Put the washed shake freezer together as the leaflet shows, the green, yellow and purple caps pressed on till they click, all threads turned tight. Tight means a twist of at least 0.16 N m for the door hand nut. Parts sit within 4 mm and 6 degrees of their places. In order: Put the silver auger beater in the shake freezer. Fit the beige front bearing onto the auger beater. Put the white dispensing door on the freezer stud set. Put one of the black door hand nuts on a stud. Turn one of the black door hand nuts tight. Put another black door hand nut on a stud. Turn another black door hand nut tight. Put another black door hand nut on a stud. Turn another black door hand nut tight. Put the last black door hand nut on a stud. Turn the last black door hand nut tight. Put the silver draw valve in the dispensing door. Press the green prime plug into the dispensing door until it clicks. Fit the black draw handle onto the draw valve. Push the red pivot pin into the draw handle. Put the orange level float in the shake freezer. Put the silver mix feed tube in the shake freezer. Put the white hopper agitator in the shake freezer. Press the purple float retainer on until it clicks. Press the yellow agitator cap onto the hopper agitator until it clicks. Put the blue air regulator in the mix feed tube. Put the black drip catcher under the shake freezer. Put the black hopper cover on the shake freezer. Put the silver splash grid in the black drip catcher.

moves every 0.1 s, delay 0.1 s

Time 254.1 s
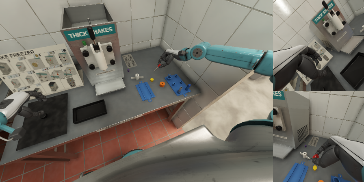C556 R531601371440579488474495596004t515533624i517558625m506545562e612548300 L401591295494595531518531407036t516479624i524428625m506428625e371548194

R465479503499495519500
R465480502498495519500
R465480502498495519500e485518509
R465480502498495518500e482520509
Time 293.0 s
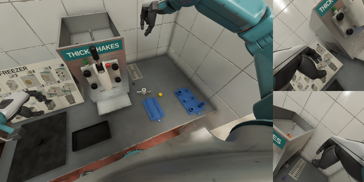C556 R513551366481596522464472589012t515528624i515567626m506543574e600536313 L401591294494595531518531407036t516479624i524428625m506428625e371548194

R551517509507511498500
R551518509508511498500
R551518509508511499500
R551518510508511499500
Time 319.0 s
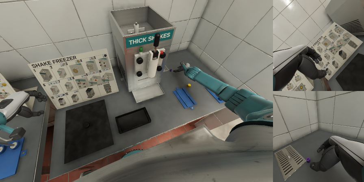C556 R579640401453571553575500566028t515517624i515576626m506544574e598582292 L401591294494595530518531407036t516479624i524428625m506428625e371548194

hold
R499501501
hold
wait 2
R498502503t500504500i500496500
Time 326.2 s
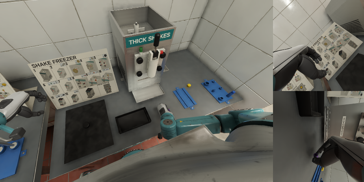C556 R549648316562571534452500588004t516534624i516560625m507545563e600589279 L401591294494595531518531407036t516479624i524428625m506428625e371547194

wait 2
R500502500
R500504500
R500506500
R500505500
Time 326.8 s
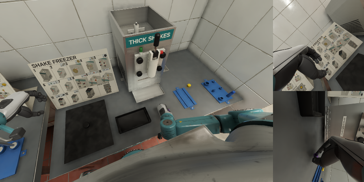C556 R549649316562571534452500588004t516534624i516560625m507545563e600589278 L401591294494595531518531407036t516479624i524428625m506428625e371547194

R500503500
hold
hold
Rt500505498i501494498
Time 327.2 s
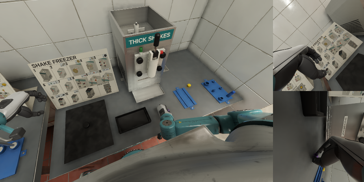C556 R549650316562571534452500588004t516534624i516560625m507545563e600589278 L401591294494595531518531407036t516479624i524428625m506428625e371547194

Rt500502500i500498500
Rt500499500i500501500
Rt500499500i500502500
Rt500498500i500502500
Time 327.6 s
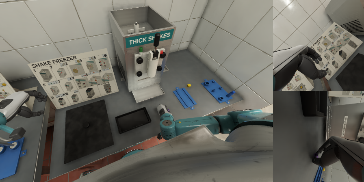C556 R549650316562571534452500588006t516533624i515562626m507545563e600589278 L401591294494595531518531407036t516479624i524428625m506428625e371547194

Rt500498500i499502500
Rt500495500i499505500m500500502
Rt500493500i500506500
Rm500499507
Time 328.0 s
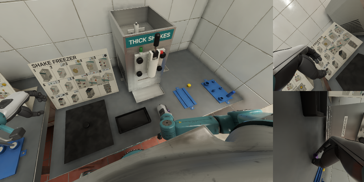C556 R549650316562571534452500588014t516527624i515567626m507545564e600589278 L401591294494595531518531407036t516479624i524428625m506428625e371547194

Rm500499504
Rm500499507
Rm500500505
Rm500500505
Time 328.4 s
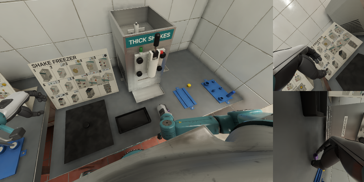C556 R549650316562571534452500588016t516525624i515569626m507543571e600589278 L401591294494595531518531407036t516479624i524428625m506428625e371547194

hold
hold
R500500500499500501500
R500499500498500504500
R501498501496500507500
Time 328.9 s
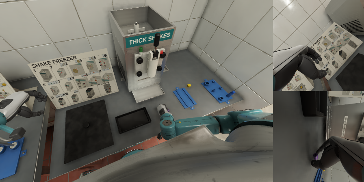C556 R549650316561572533452500588017t516525624i515569626m507544574e601589278 L401591294494595531518531407036t516479624i524428625m506428625e371547194

R502497501494500510500
R503496502493500514500
R503496501492500515500
R503497501491500516500
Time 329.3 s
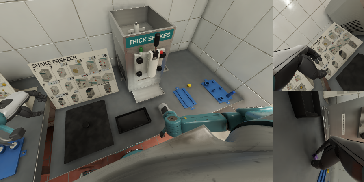C556 R549649316548584526452500588017t516525624i515569626m507544574e608581279 L401591294494595531518531407036t516479624i524428625m506428625e371547194

R503498502491500516500
R503498502492500516500
R503498502492500516500
R503499502491500516500
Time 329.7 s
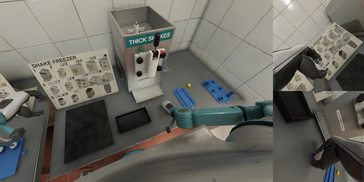C556 R550648316524596513452500588017t516525624i515569626m507544574e616570280 L401591294494595531518531407036t516479624i524428625m506428625e371547194

R503499502491500516500
R504500502491501516500
R504500502491501517500
R503500502492500517500
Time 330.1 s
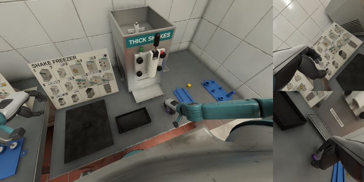C556 R550648316504600502452500588017t516525624i515569626m507544574e621559281 L401591294494595531518531407036t516479624i524428625m506428625e371547194

R503500502492500516500
R503500502492500516500
R503501502491500516500
R503501502491499516500
